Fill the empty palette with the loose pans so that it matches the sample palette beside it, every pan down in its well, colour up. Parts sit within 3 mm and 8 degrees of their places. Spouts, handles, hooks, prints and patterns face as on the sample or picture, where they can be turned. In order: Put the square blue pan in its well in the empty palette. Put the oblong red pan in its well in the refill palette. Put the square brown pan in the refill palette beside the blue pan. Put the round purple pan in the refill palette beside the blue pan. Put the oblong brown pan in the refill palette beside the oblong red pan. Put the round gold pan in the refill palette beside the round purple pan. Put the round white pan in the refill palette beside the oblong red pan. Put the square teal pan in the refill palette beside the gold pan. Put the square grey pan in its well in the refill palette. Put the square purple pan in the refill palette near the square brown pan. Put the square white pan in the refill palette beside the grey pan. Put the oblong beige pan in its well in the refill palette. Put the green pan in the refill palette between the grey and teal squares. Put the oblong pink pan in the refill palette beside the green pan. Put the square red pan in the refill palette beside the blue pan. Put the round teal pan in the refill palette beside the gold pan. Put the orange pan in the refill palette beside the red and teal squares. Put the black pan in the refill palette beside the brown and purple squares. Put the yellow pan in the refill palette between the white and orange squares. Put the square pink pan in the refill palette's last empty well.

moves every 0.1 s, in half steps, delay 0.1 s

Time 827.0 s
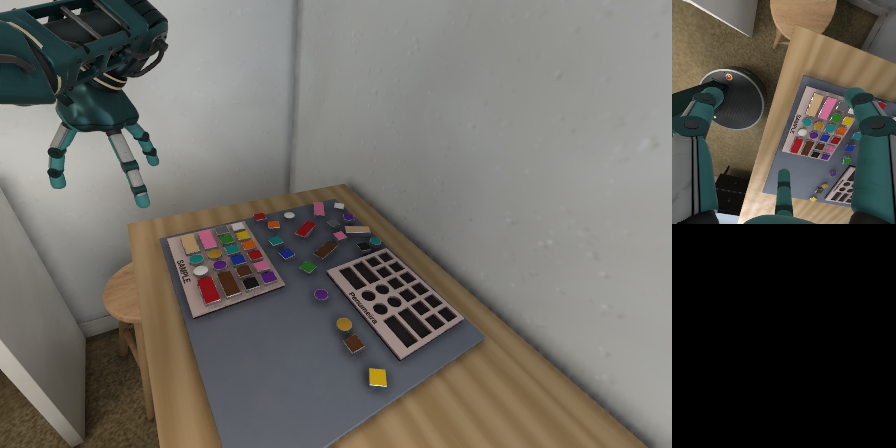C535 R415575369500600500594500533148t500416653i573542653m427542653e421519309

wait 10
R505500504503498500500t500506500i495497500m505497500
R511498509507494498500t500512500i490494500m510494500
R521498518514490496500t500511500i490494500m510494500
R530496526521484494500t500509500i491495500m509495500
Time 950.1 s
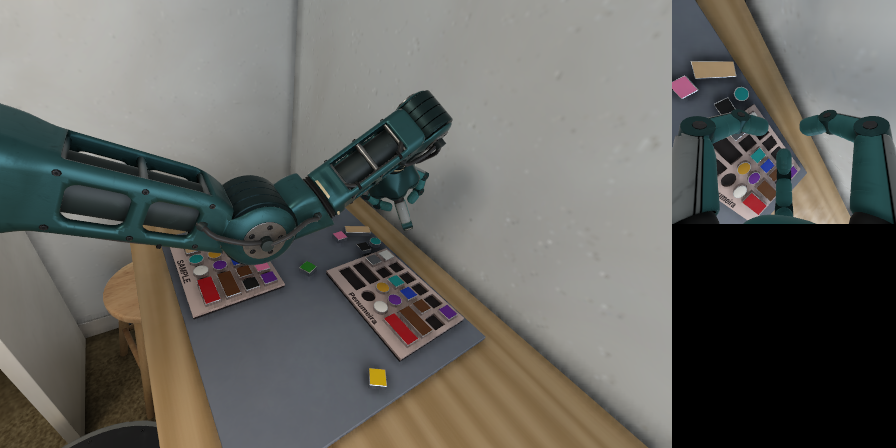C535 R542586386545583532584472454040t500472636i524514636m475514637e479562331

R500482500e496474498
hold
hold
hold
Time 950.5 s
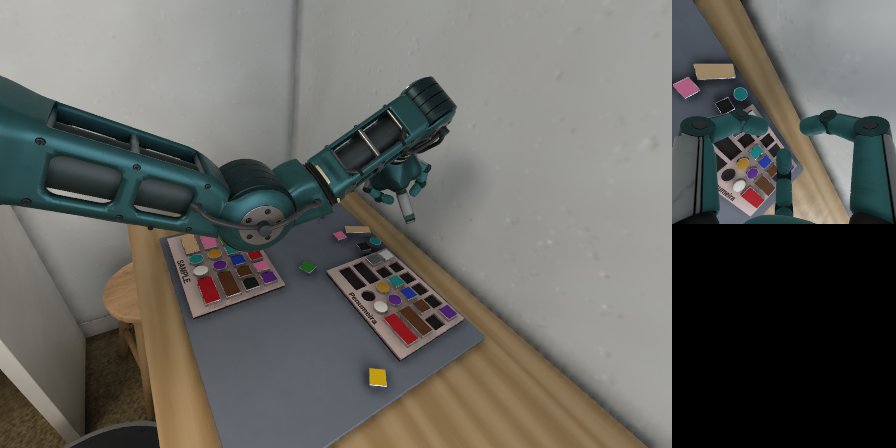C535 R542583386545583532584472454040t500472636i524514636m475514637e478556330

hold
hold
R495504506500504503500
R490516513500510503500
R484532525499518506500
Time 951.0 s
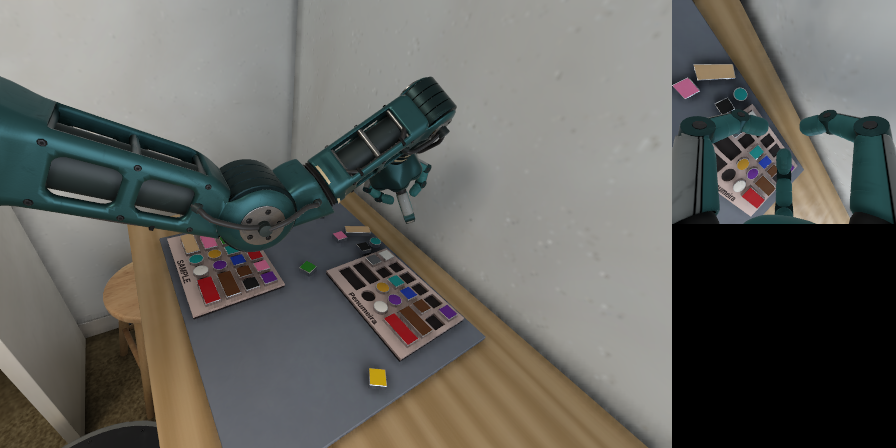C535 R542583387545584531584473453040t500472636i524514636m475514637e478556331

R478546534496524508500
R473558546496526508500
R469564552496526508500
R466566551497526510500
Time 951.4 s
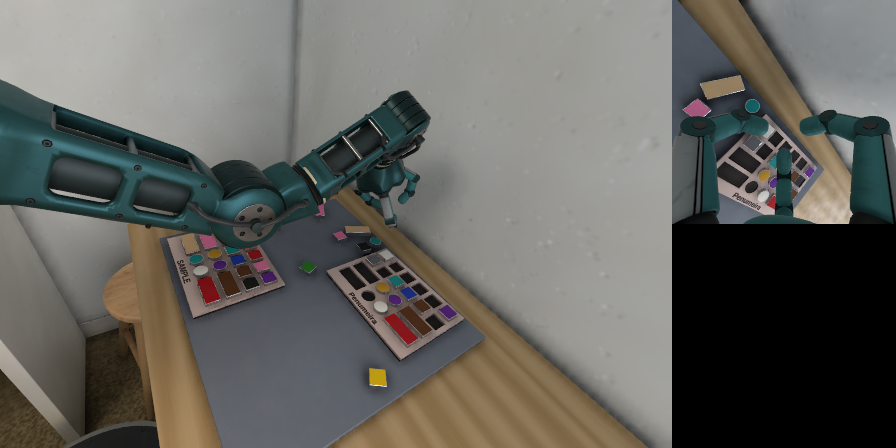C535 R538592393545587522577475441040t500472636i524514636m475514637e474559335

R466566551499526508500
R470562546498526507500
R475552540498526507500
R484534528499520506500
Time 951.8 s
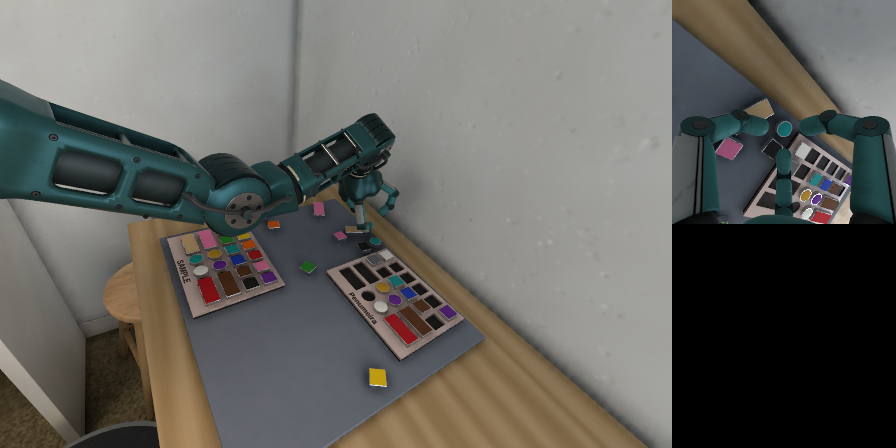C535 R531606404542590511565478427040t500472636i524514636m475514637e468560342

R489520519499512506500
R496512508500506503500
R500510503
hold
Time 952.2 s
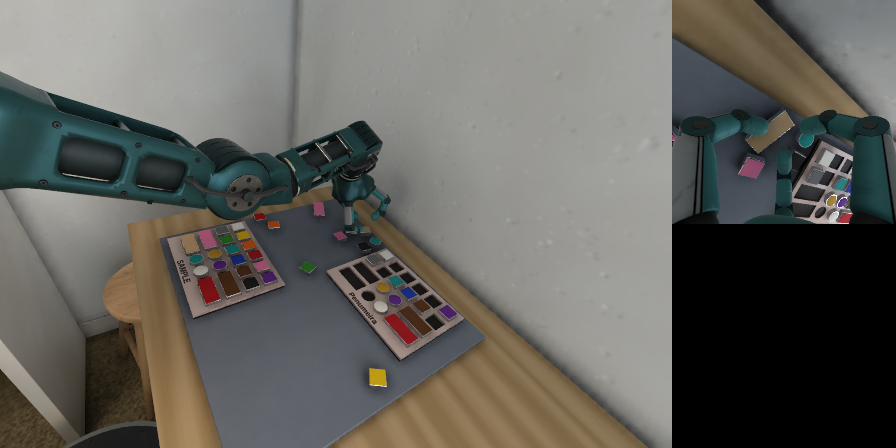C535 R528612408540591506557480421040t500472636i524514636m475514637e467556345

hold
hold
hold
hold
R499512498
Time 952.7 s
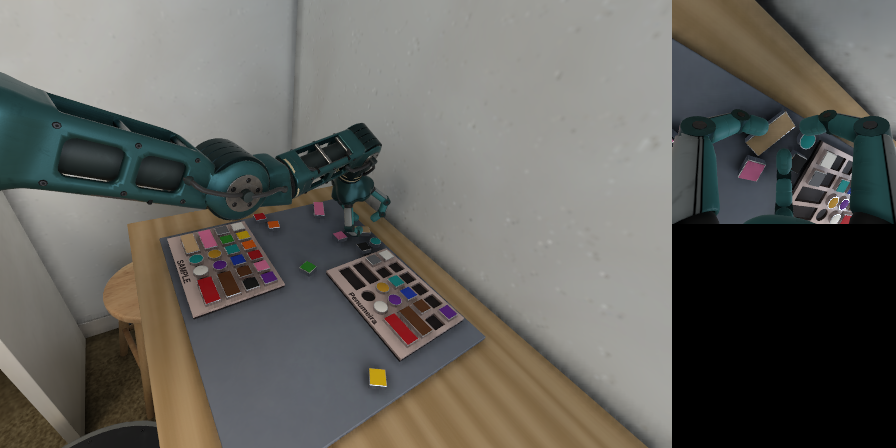C535 R528613408540591506557480420040t500472636i524514636m475514637e467557345

R497522500
R498520501
R501508502
hold
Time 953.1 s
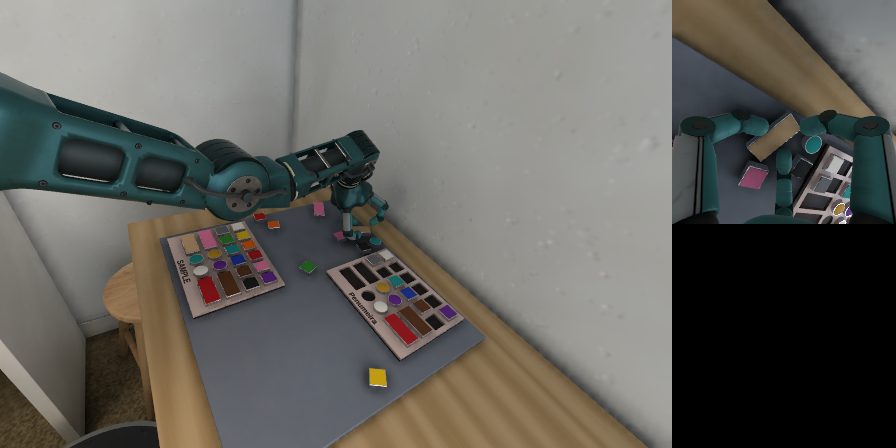C535 R528616408540591506557480421040t500472636i524514636m475514637e467557345

hold
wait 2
Rt500503500i498499500m503498499
Rt500509500i493496500m508496499
Rt500512500i490494500m511494499
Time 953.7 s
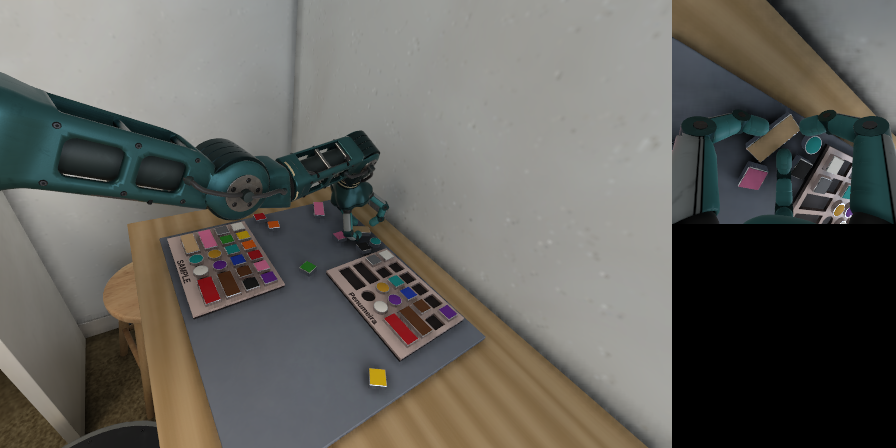C535 R528616408540591506557480421037t500474636i524514636m476514637e467557345

Rt500507500i493496500m507496500
Rt500499498i500500499m503498497
hold
R500502500
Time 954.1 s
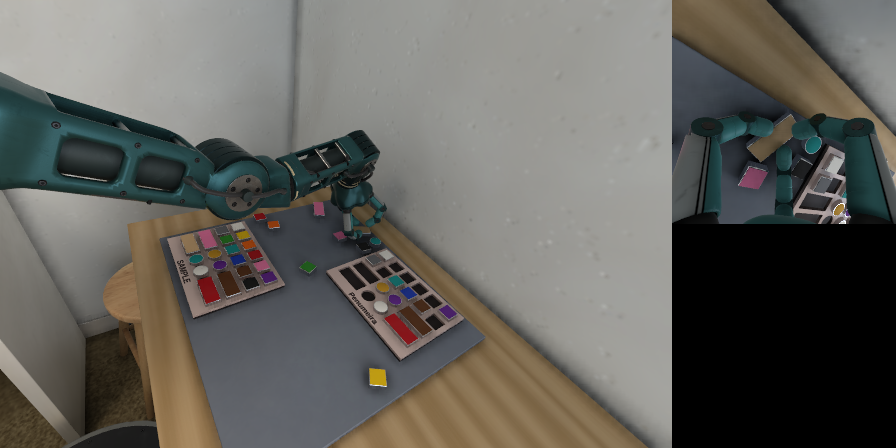C535 R528616408540591506557480421028t500477638i517510636m479512638e467557345

Rt500504498i499500499m504498498
R500492500
R500484500
R500476500
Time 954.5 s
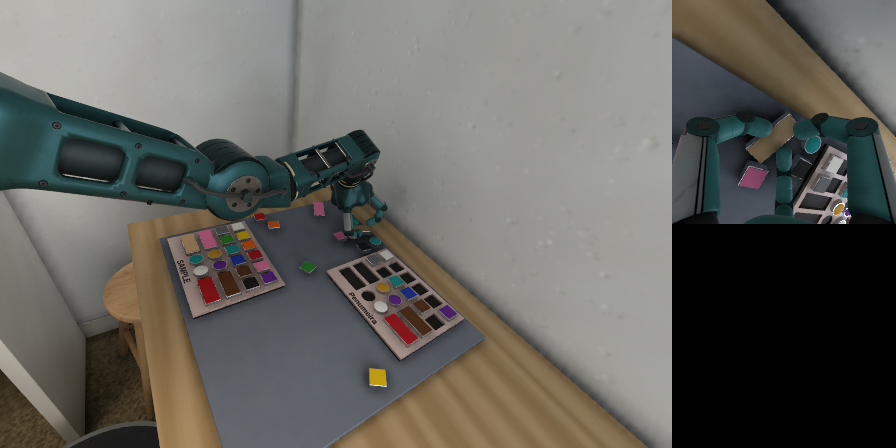C535 R528615408540591506557480421028t500476637i517510635m480512637e467557345

R499474498
R498476494500506500500
R497482487500514500500
R495488474500524500500
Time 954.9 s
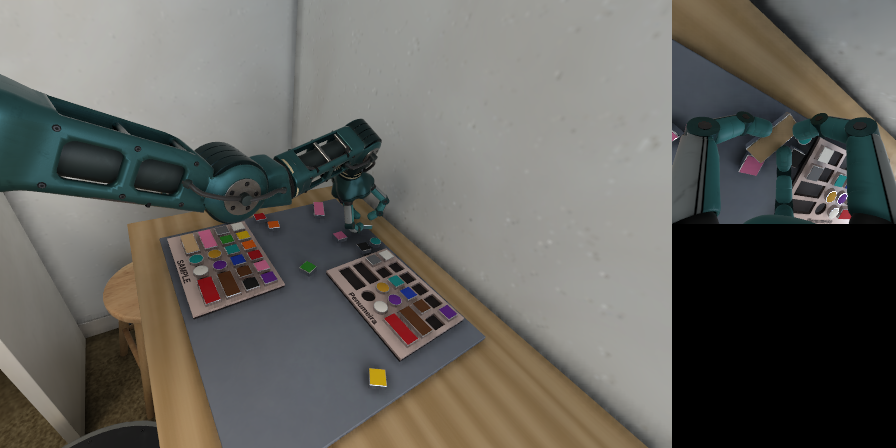C535 R528610407540591505555480419028t500476637i517510635m479512637e467558345

R495492461500534500500
R492498450500538500500
R493500445500538500500
R492500440498538501500
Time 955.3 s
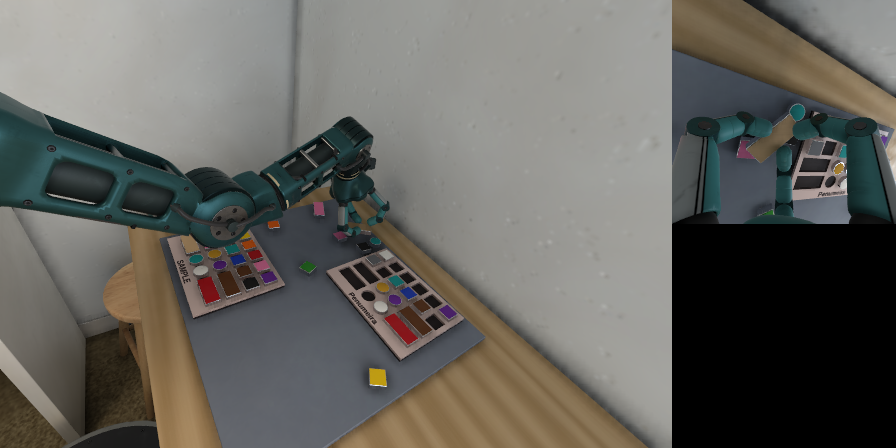C535 R527609398540591495534480408028t500476637i517510635m479512637e463566341

R492500440498538501500
R492500443500540500500
R490500442499540498500
R492500440497538500500
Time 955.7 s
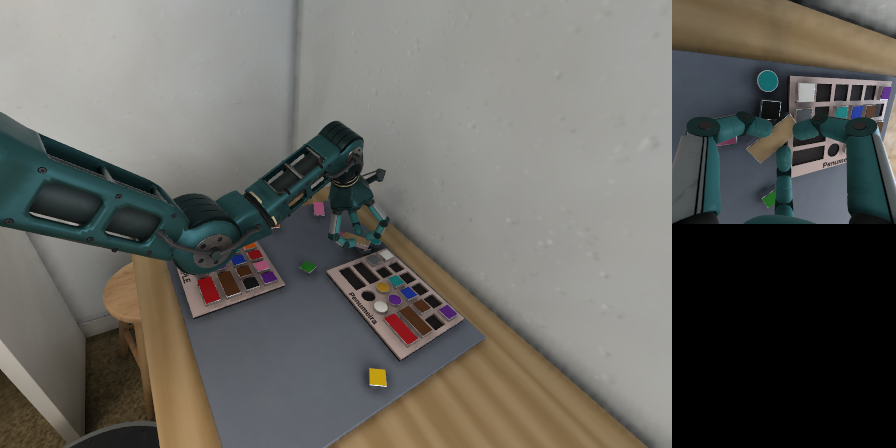C535 R525609385537592484506481402028t500476637i517510635m479512637e459574336

R493500442498538501500
R493500442500538500500
R493500442500538500500
R493500448498538501500
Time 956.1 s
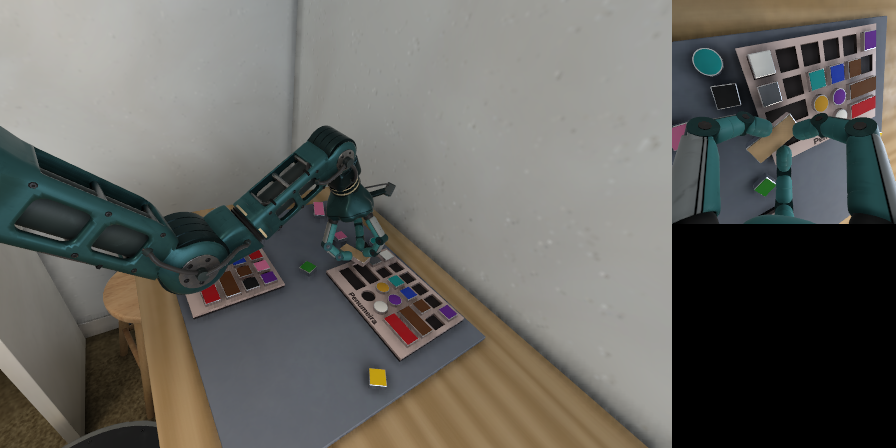C535 R523609372531592474478481404028t500476637i517510635m479512637e456579331

R494500456498536501500
R496500468499528498500
R498502481499520498500
R498512491
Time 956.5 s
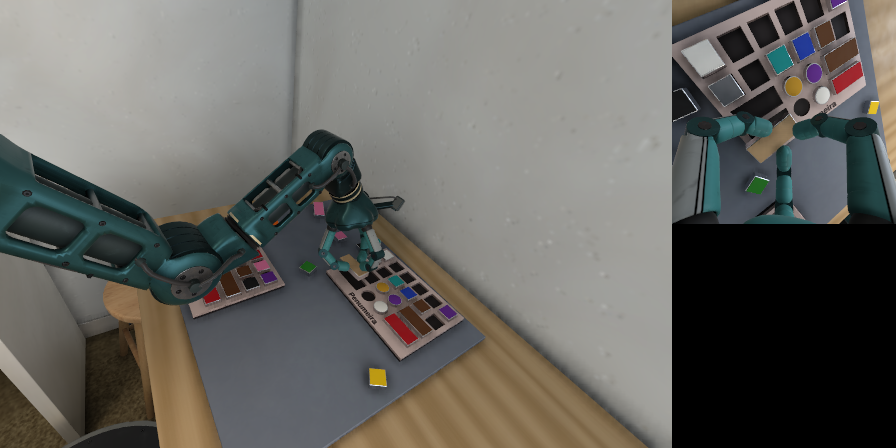C535 R522609364524592468456480412028t500476637i517510635m479512637e455581329

R500520497
R500518500
R500510500500500500500
R500504500
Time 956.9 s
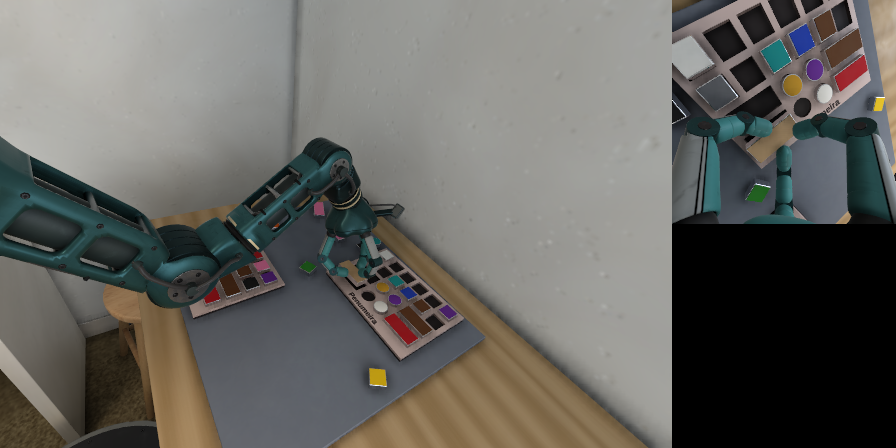C535 R522612363523591467454480413028t500476637i517510635m479512637e454582328

R500502500
hold
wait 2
R500502500500504500500
R503504500500508500500
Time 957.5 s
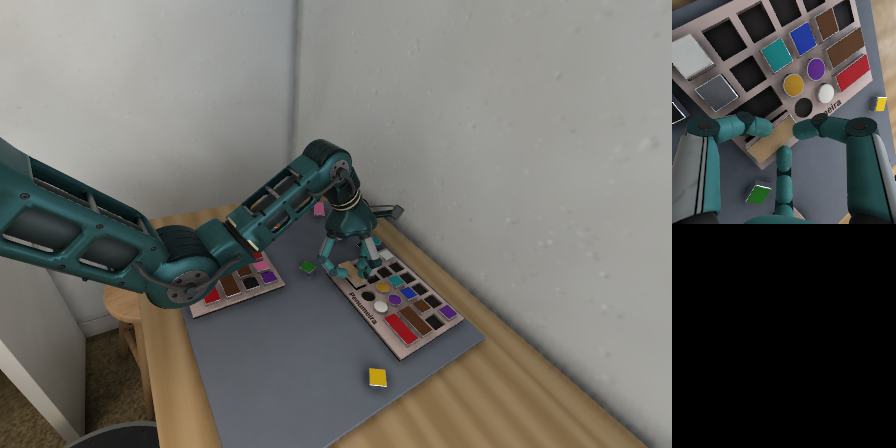C535 R522613363523591467454480414028t500476637i517510635m479512637e454582328

R503506500
R500508500
R500508500
R500506500
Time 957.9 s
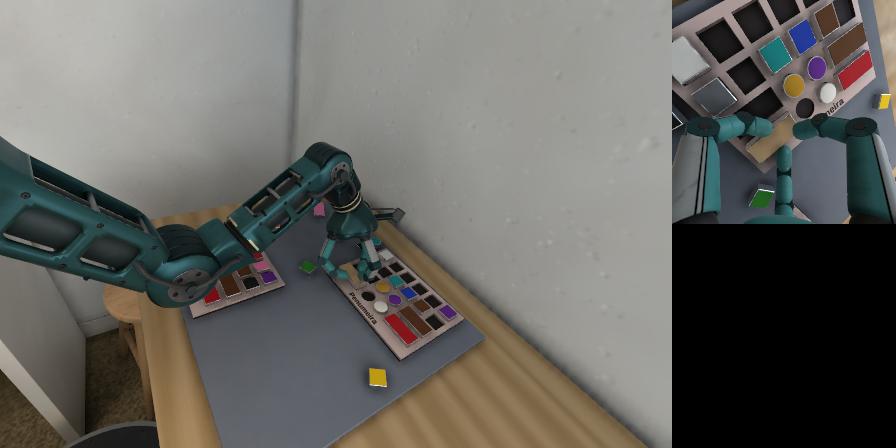C535 R522614363522591466451480415028t500476637i517510635m479512637e454582328

R500504500
Rt500503499m504496498
Rm504496498
Rm504496498
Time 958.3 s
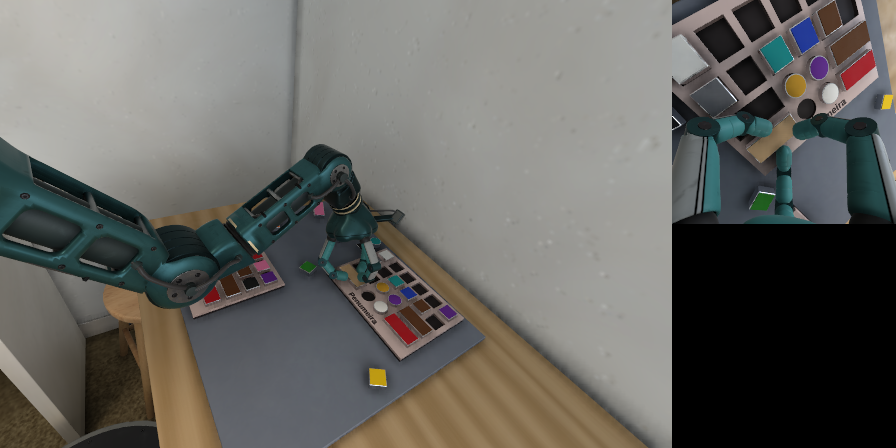C535 R522615363522591466451480415028t500476637i517510635m480512637e453582328

Rm504496497
Rm503496497
Rt500502499m503497498
R500498500t500501500m501499500
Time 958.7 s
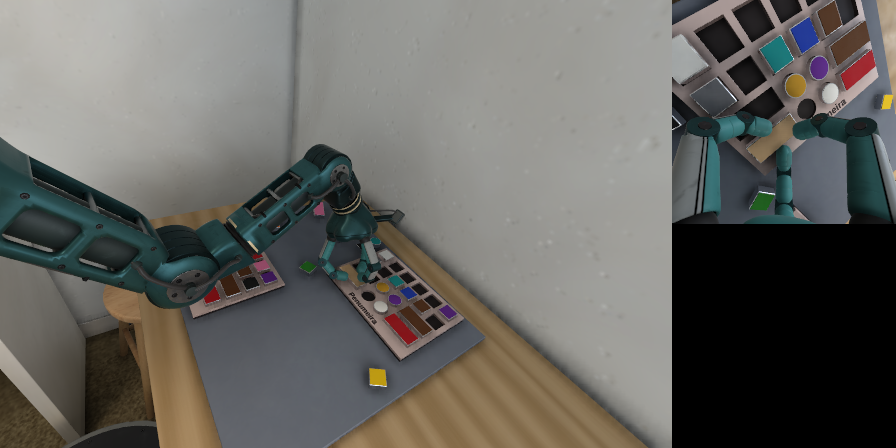C535 R522615363522591466451480415028t500476637i517510635m480512637e453582328

R500496500t500499500m499500500
R500488500i501501500m499501500
R497482500t500497500i502501500m498501500
R491484502501496502500t500495500i506503501m496503500
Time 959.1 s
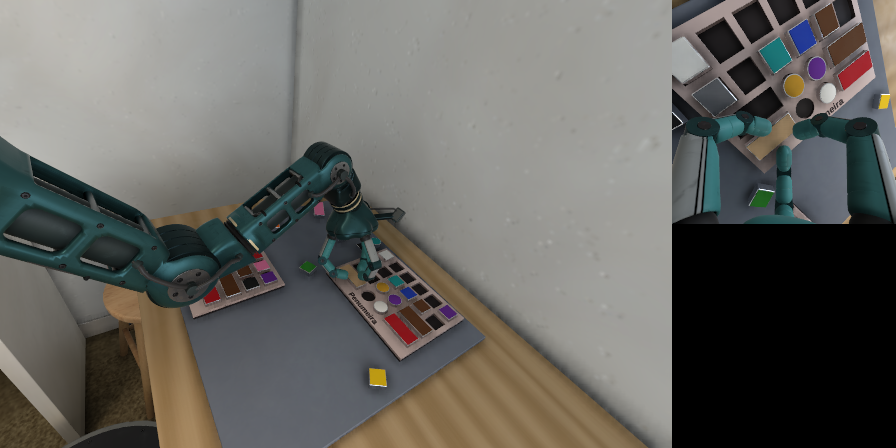C535 R522613363522591466451480415029t500475637i517510635m479512637e454582328

R485490504504488505500t500496499i506503501
R469496506506478508500t500498499i505503501
R453498508510472510500
R440500511511470511500
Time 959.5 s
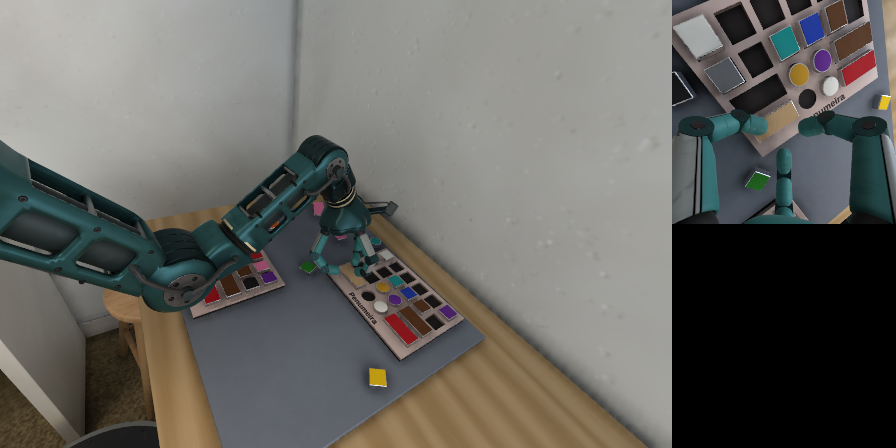C535 R517612364522593472462481409039t500471636i523513636m475514637e453583327

R436502512511468511500
R440502514510468513500
R449504512510470513500
R463504508509476511500
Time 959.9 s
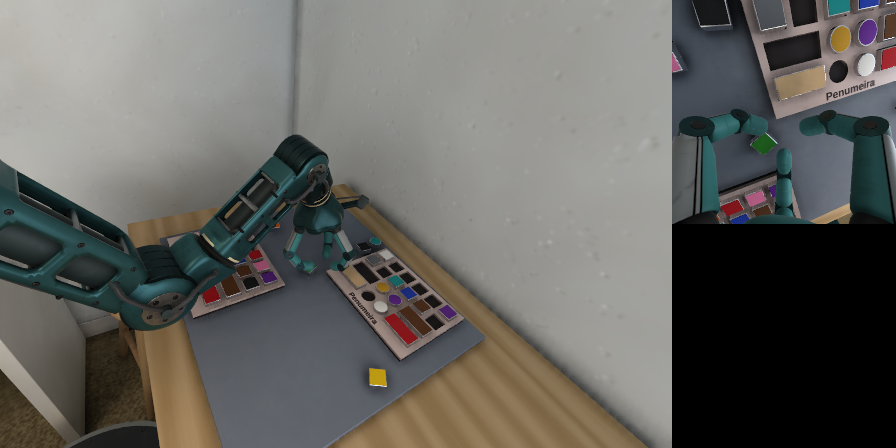C535 R504612367519597484486487402040t500471636i524514636m475514637e447588323

R478506504506484508500
R491506502
R497508500501498502500
hold
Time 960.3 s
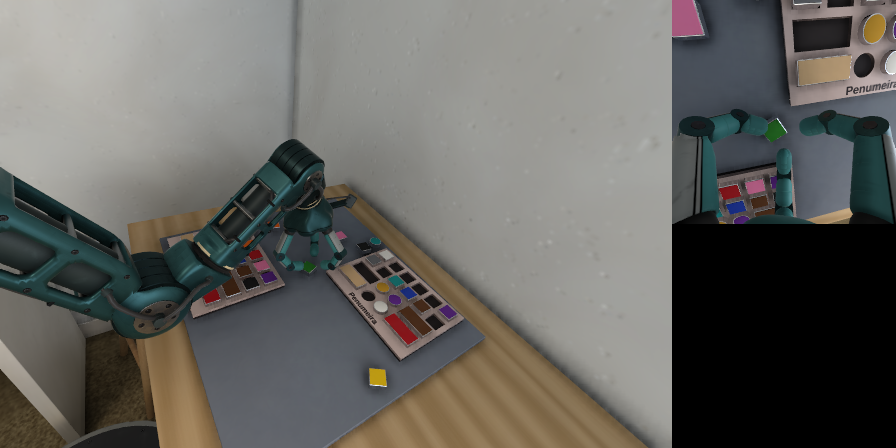C535 R500613368516598490496490401040t500471636i524514636m475514637e446589321

R500502500
hold
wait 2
R501512502
R501522502
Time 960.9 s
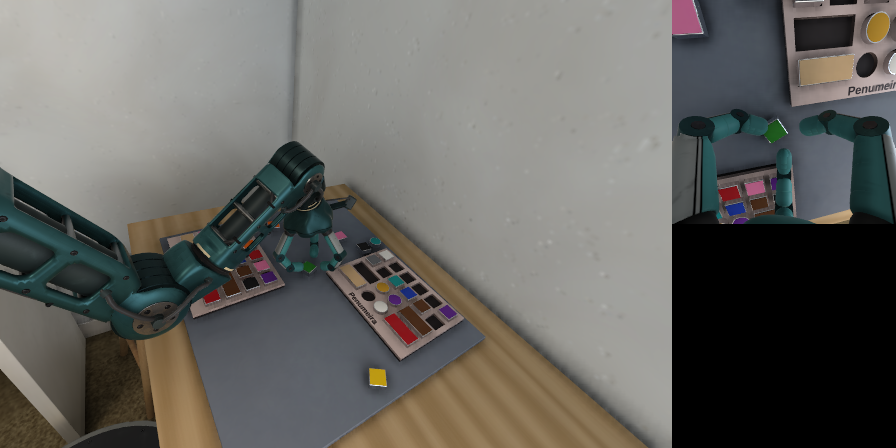C535 R500614368516598490496491401040t500471636i524514636m475514637e446589321

R500518500
R500510500
hold
hold
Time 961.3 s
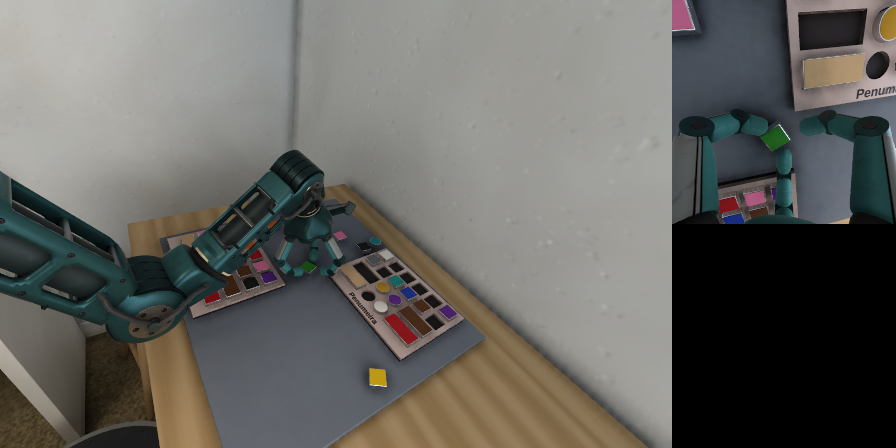C535 R500617369516598490496490401040t500471636i524514636m475514637e445590320

hold
Rt500507500i496498500m506497499
Rt500512500i491495500m510494499
Rt500512500i490494500m511494499
Rt500499499i500500499m501499499
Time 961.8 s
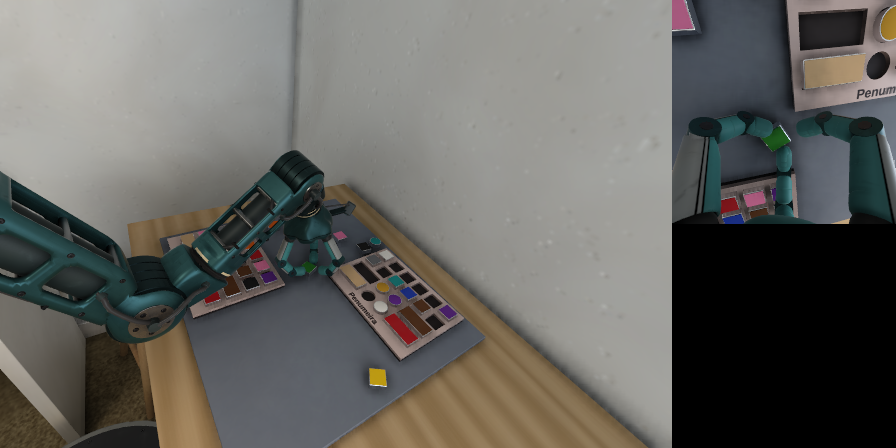C535 R500617369516598490496491401029t500477638i519511636m479512638e445590320

Rt500499497i502501499m503498496
hold
Rt500504499i498499500m505497498
R500498500t500504499m504498499
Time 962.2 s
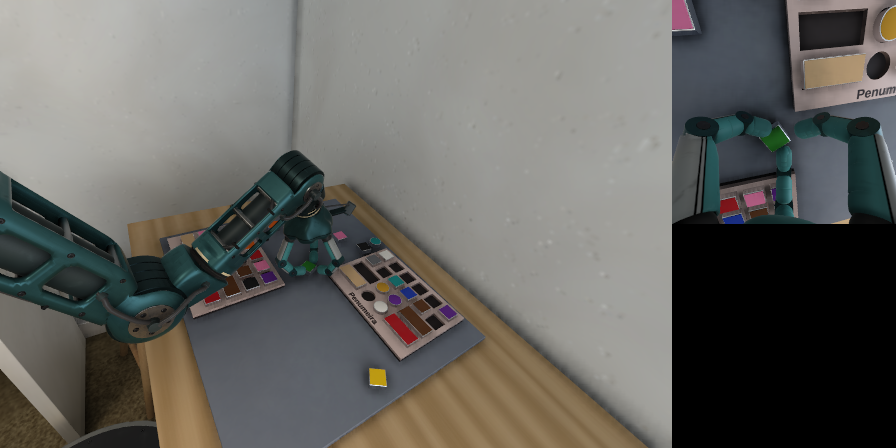C535 R500617369516598490496491401030t500476636i519511635m480512636e445590320

R500492500
R500484500
R500478500
R502474499
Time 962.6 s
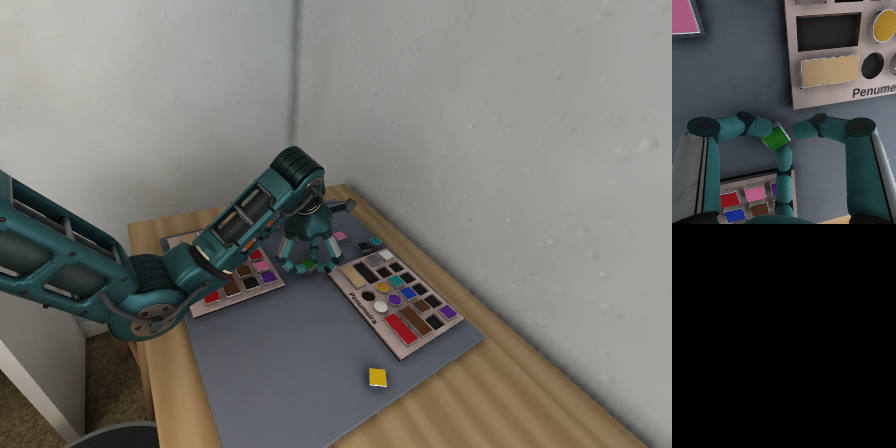C535 R500615369516598490496491401028t500476637i517510635m480512637e445590320

R510476500500504500500
R521482501500510500500
R541488501500516500500
R561492501500520500500
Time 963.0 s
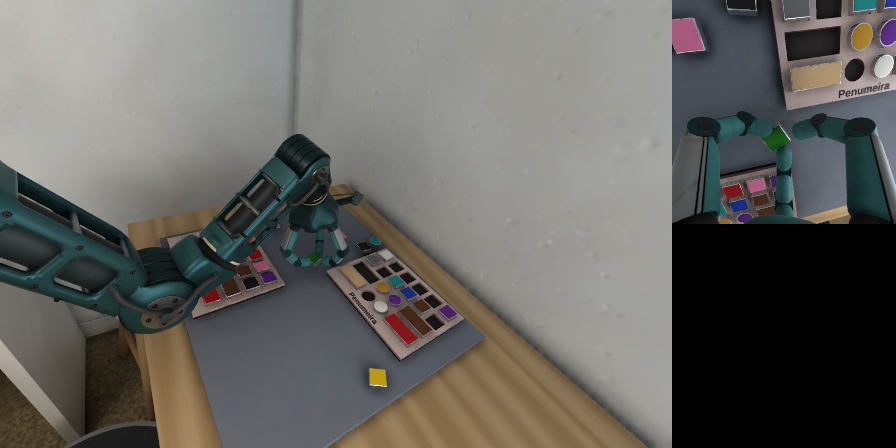C535 R503611369516598489492491401027t500476637i517510635m480512637e448588322

R580496502500524500500
R588500503500524500500
R592500502500524500500
R591500503500522500500
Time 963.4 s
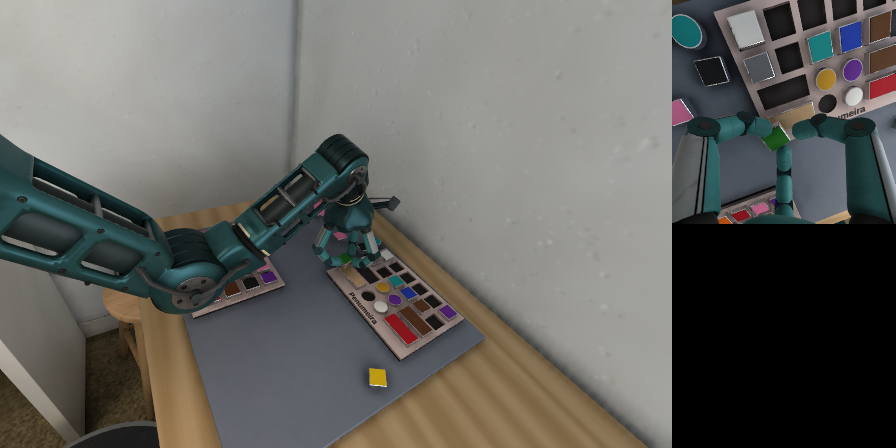C535 R520610369513598487475490404027t500476637i517510635m480512637e457581325

R582500502500522497500
R571500501500522497500
R551498501502518499500
R531500501502512499500
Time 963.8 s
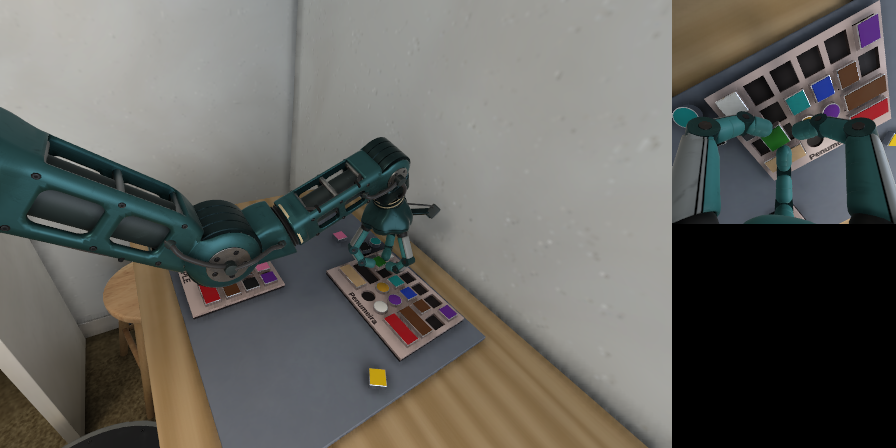C535 R537610369511598484459490409027t500476637i517510635m480512637e468571328

R513510500
R503520500
R500520500
R500512500
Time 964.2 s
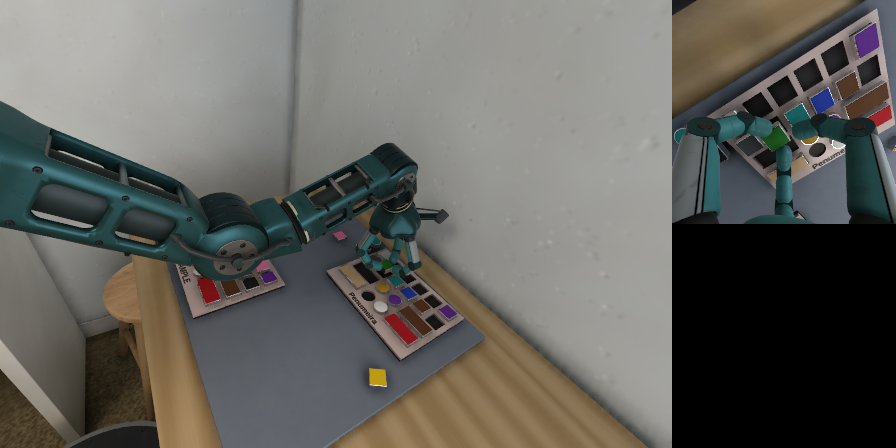C535 R539613369510598484456490411027t500476637i517510635m480512637e470568329

hold
R500500500500502500500
hold
hold
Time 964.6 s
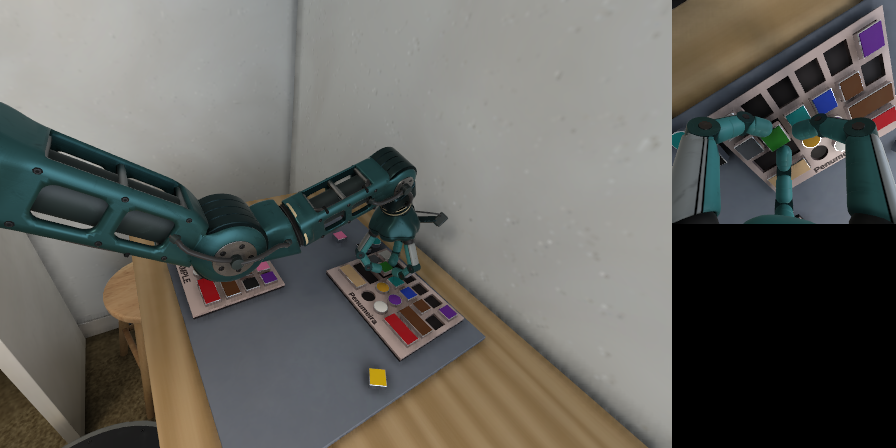C535 R539614369510598484455491411027t500476637i517510635m480512637e470568329

hold
R500502500
R500504500497500500500
R500506500
R498506501
R498508501
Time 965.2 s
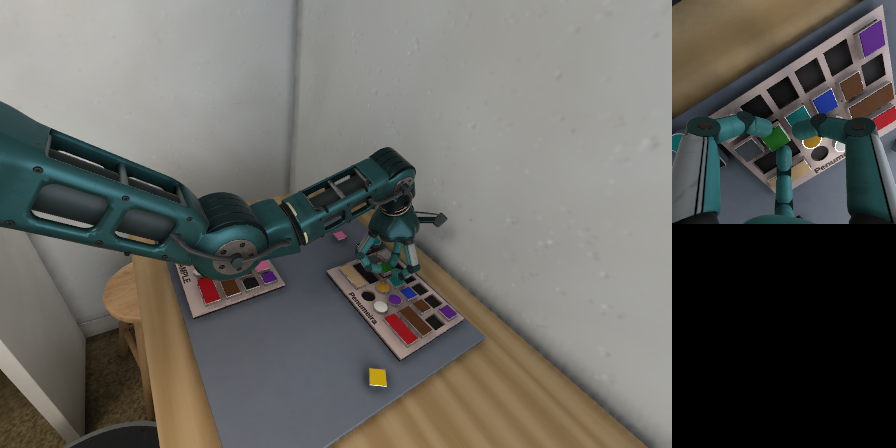C535 R539614369510598483455489411027t500476637i517510635m480512637e470568329

R500508500
R500506500500502500500
R500502500
hold
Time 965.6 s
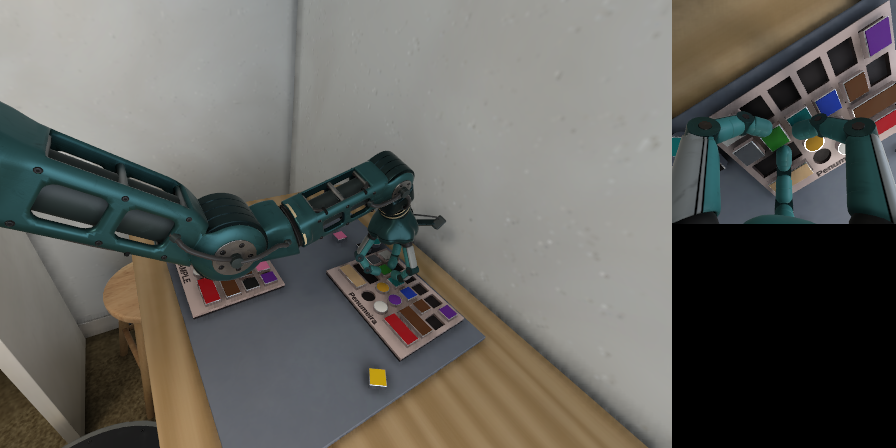C535 R539616369510598483455489411027t500476637i517510635m480512637e470568329

Rm504496498
hold
hold
R500498500t500502499m502498499
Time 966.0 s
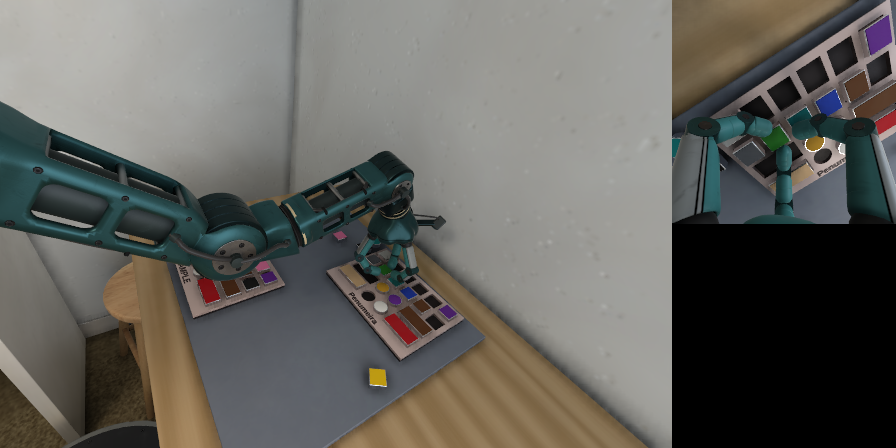C535 R539616369510598483455489412027t500476637i517510635m480512637e470568329

R500496500t500500499m500500499
R500488500t500499500i501501500m499501500
R498482501t500498500i502501500m498501500
R495484509503496500500t500497500i503502500m497502500
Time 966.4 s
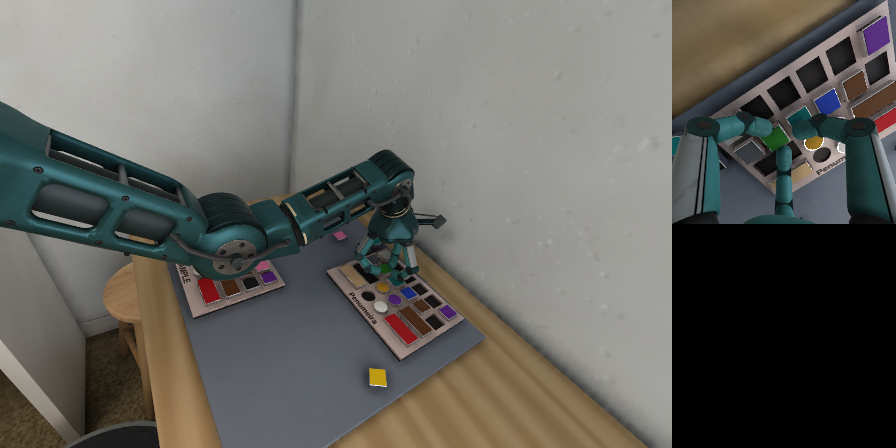C535 R539615369510598483455489412028t500476637i517510635m479512637e470568329

R486490521507490502500t500496500i507504501m496502500
R472496542510484503500m497502499
R459498562512480503500
R447500579514478505500
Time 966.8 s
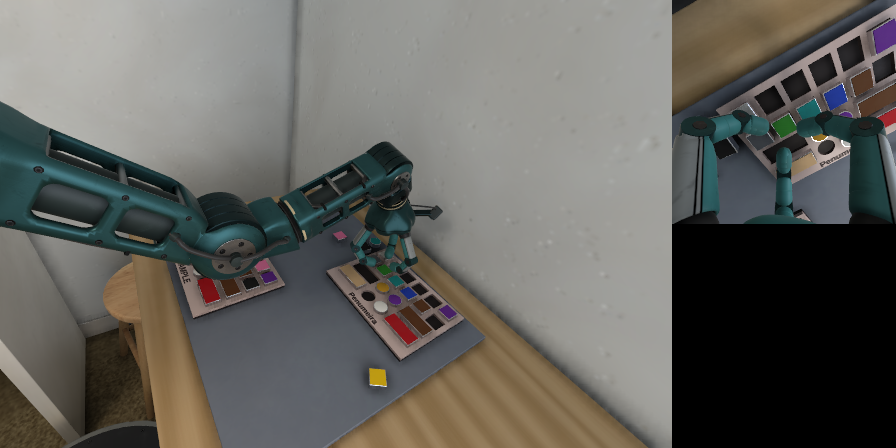C535 R536612374510599488461493408038t500472637i522513636m476514637e469569330

R442500588514478505500
R438500590514478505500
R440500592514478505500
R440500592516478505500
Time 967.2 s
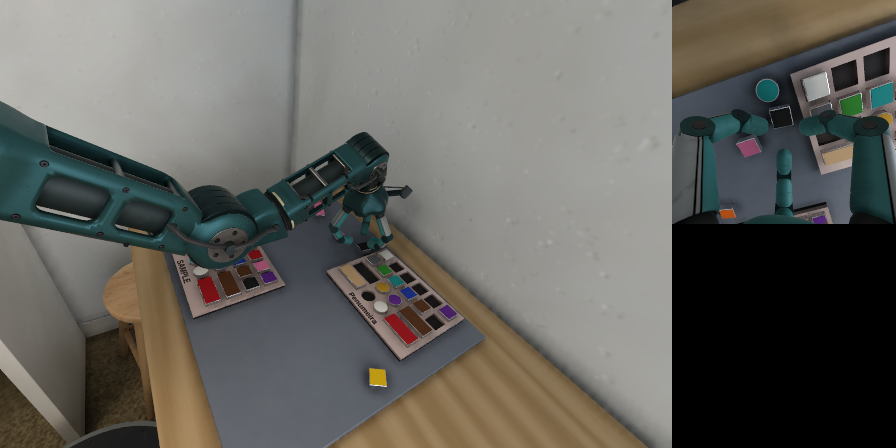C535 R524612393508600499476501403040t500472637i524514636m475514636e465569335

R440500592516478505500
R440498592515478503500
R441498591514476505500
R447500582515476506500
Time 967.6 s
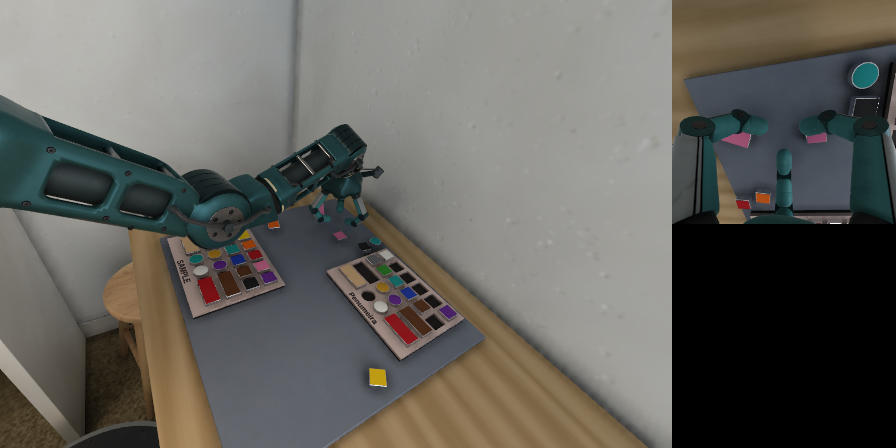C535 R511612413504599511492511401040t500472637i524514636m475514636e461566343

R455498570516478505500
R468500547512484503500
R479502529507490502500
R493504513504494502500
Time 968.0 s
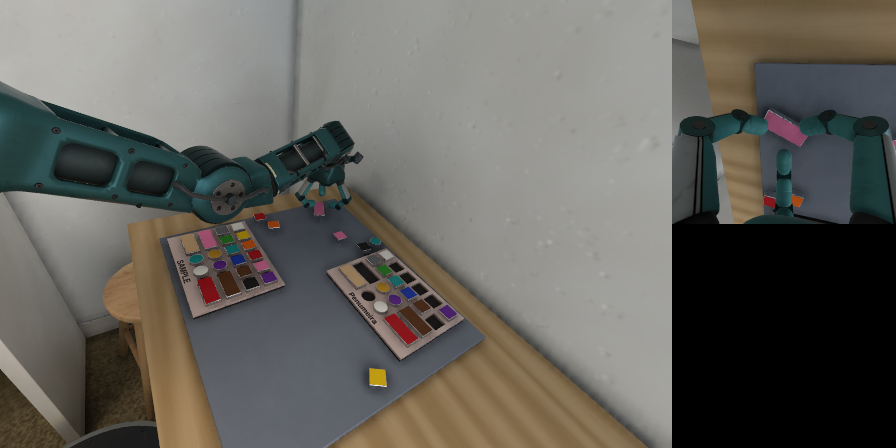C535 R501612428499598521507521402040t500472637i524514636m475514636e460561349

R498508504503498500500
hold
hold
hold
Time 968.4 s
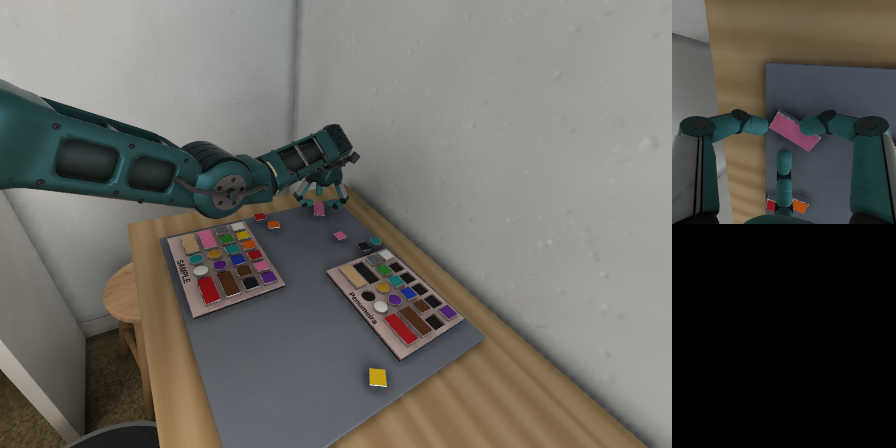C535 R500613430498597523510523403040t500472637i524514636m475514636e460560349

hold
hold
R497512500500498500500
R497520500
R498518501
